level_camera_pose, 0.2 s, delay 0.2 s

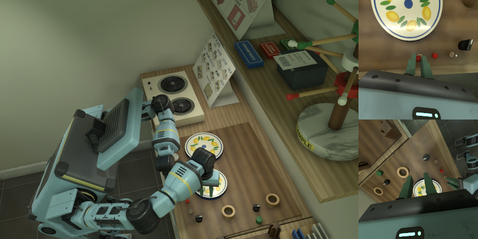R 44 1227 791, 4 99 -10, -98 6 16, 28. L -57 1363 910, 34 94 -1, -1 0 -100, 13. Base. Camera 1420, -4 70 71, 100 6 0
R511807448504599490402506516028 L486841477534594499499500400013 B500500500

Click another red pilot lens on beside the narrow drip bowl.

R500821457512597480405506470028 L482841490534594499499500400000
